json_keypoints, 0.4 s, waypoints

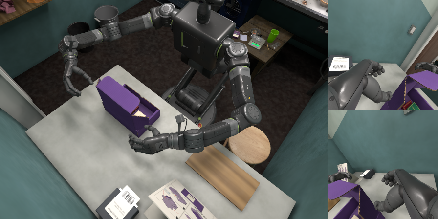R 677 -171 1046, -10 88 -47, 98 18 13, 60, tips 15 9 124, 21 84 125, 4 84 125, -13 85 122, -27 87 109. L 667 164 1047, -5 -88 -47, -99 12 -12, 59, tips 15 -10 125, 21 -84 126, 4 -85 125, -12 -85 122, -28 -87 109. Base. Camera 865 449 1804, -39 -32 -86, -67 74 2
{"right": {"points": [689.0, -276.7, 1102.3, 638.1, -178.5, 1041.0, 715.9, -164.3, 1051.0], "thumb": [15.1, 9.4, 124.4], "index": [20.9, 84.0, 125.3], "middle": [3.9, 84.2, 125.2], "ring": [-12.7, 84.8, 121.7], "little": [-27.4, 87.0, 109.1]}, "left": {"points": [673.3, 269.8, 1103.4, 627.7, 169.2, 1041.9, 706.0, 159.4, 1051.2], "thumb": [14.6, -9.7, 124.5], "index": [21.0, -83.9, 125.7], "middle": [4.0, -84.5, 125.3], "ring": [-12.4, -85.2, 122.0], "little": [-27.8, -86.8, 109.2]}, "base": [0.0, 0.0, 0.000]}

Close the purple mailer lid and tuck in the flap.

{"right": {"points": [678.8, -253.6, 1100.0, 618.6, -160.0, 1040.1, 694.8, -138.6, 1049.9], "thumb": [15.0, 9.6, 124.3], "index": [20.9, 83.6, 125.3], "middle": [3.9, 83.8, 125.2], "ring": [-12.6, 84.4, 121.7], "little": [-27.3, 86.1, 109.1]}, "left": {"points": [663.7, 246.0, 1099.8, 609.5, 149.1, 1039.4, 686.8, 132.4, 1049.4], "thumb": [14.7, -9.9, 124.5], "index": [20.9, -83.4, 125.7], "middle": [4.0, -84.0, 125.3], "ring": [-12.4, -84.2, 122.0], "little": [-27.6, -86.8, 109.2]}}
